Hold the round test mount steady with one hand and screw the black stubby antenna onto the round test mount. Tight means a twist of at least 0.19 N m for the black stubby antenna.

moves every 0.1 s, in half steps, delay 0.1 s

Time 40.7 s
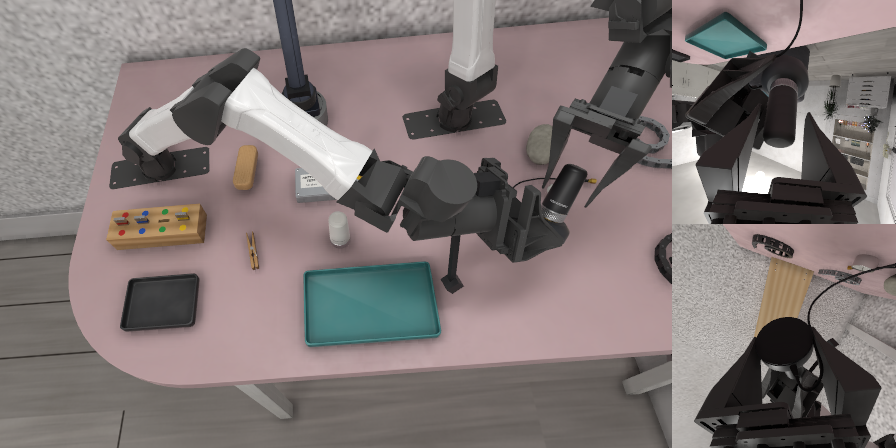C560 R565643328598515517478544587064 L567633334454553429583499445054

L507498498551388581500
L504500498549390583500
L503502500549390583500
L503502500551388581500
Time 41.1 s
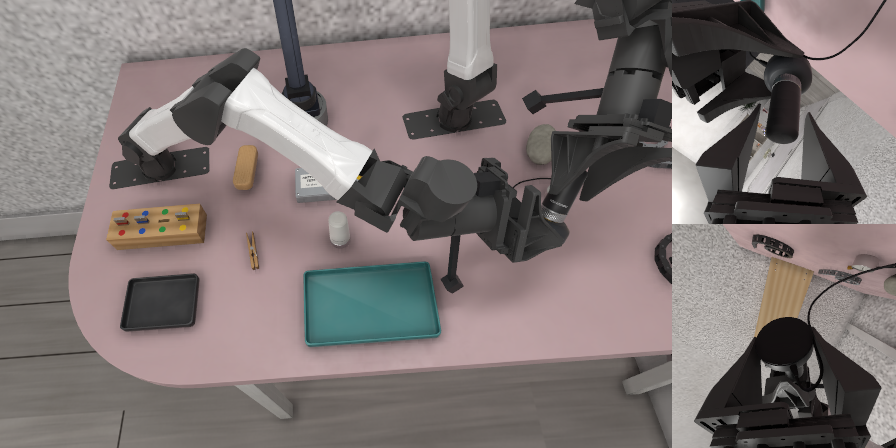C560 R565643328598515517479544587064 L568633333477560423585550514054

L503502503551388581500
L503500503549388580500
L504502501551390581500
L501502501551390581500
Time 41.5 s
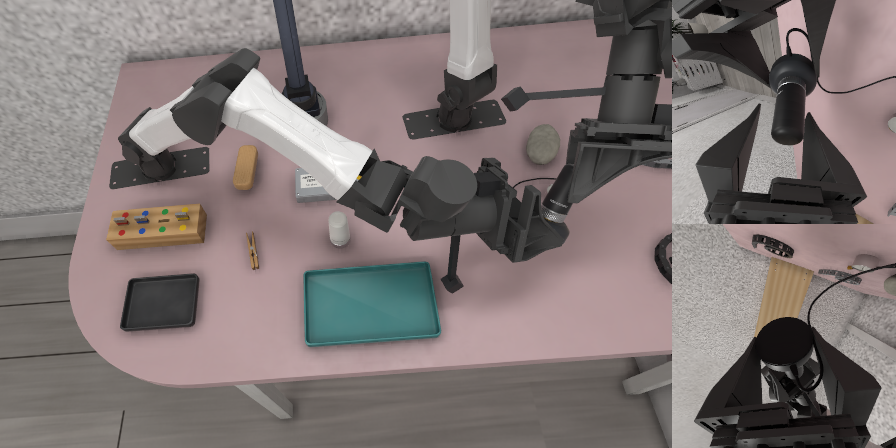C560 R565643328598515517479544587064 L568633334492575434524565572054

L500504503552390582500
L499502504549396577500
L500502503535426553500
L500500500520462526500
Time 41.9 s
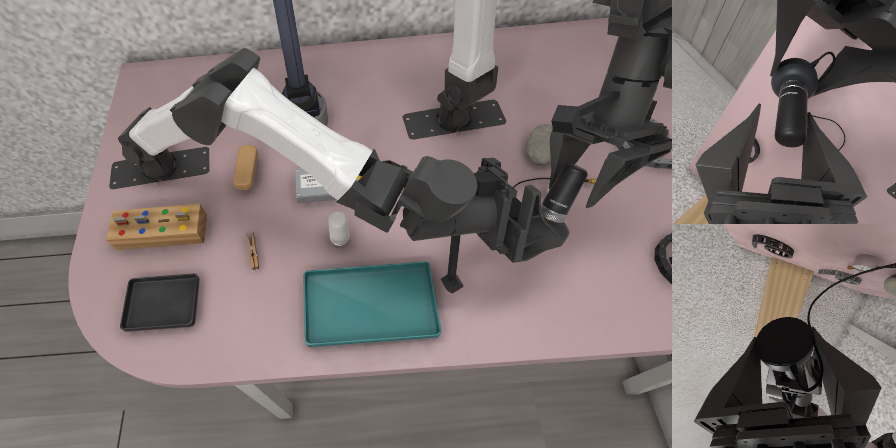C560 R565643328598515517479544587064 L568634335488588454448534578054

hold
hold
L500500500500500500475
hold
